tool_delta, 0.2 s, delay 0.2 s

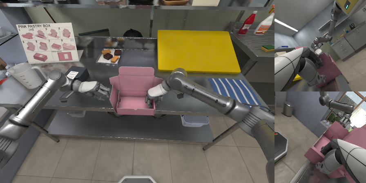R 94 598 417, 0 100 2, -100 0 -8, 3, tips 17 39 134, 26 60 134, 8 58 133, -11 47 59. L -176 534 417, 61 79 -2, -79 61 2, 30, tips 15 -28 134, 26 -73 135, 7 -74 136, -11 -43 72. Base. Head 0 49. Camera 1476, 0 75 66, 100 0 0

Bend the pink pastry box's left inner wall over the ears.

R502500505500502500497t506534484i497487494m498490494r500500502 L499478516486500500501t500500500i500500500m500500500r500500500 B500500500 E501500
